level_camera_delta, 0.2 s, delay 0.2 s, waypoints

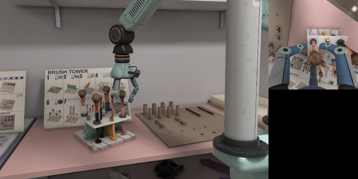R -49 203 791, -1 100 1, -99 -1 -15, 42, tips 0 -29 147, 25 15 147, -25 15 146. Base. Camera 369, 0 20 98, 100 2 0

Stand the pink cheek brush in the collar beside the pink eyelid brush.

R500450500500500500525t500482500i515509500m484509500 B500500500
